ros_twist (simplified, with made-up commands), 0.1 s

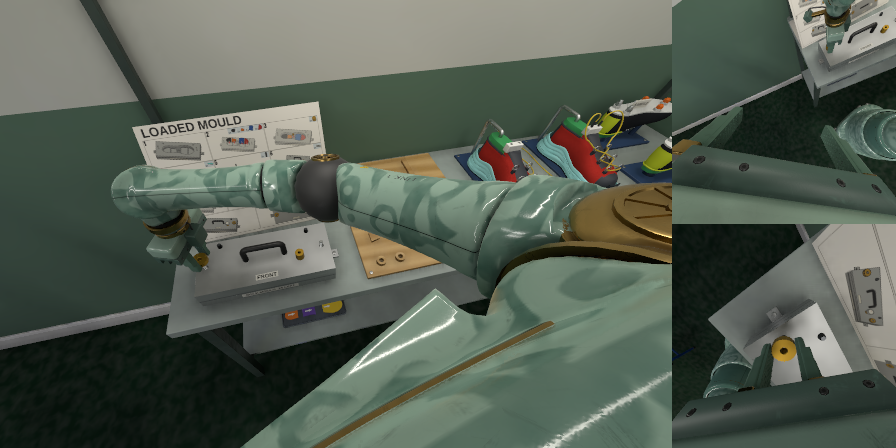R 529 13 80, 0 0 -100, 72 -69 0, 31. L 365 324 398, 53 -20 -83, -77 -53 -36, 110. Base. Head -37 52. Camera 108 -45 592, 49 -37 -79, -60 -80 0

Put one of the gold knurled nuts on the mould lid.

right_twist: {linear: {x: 0.003, y: 0.003, z: -0.017}, angular: {x: 0.00, y: 0.00, z: 0.00}}
right_gripper: {position: 0.000}
left_twist: {linear: {x: 0.000, y: 0.000, z: 0.000}, angular: {x: 0.00, y: 0.00, z: 0.00}}
left_gripper: {position: 0.110}
cmd_vel: {linear: {x: 0.000, y: 0.000}, angular: {z: 0.00}}
head: {pan: 0.00, tilt: 0.00}
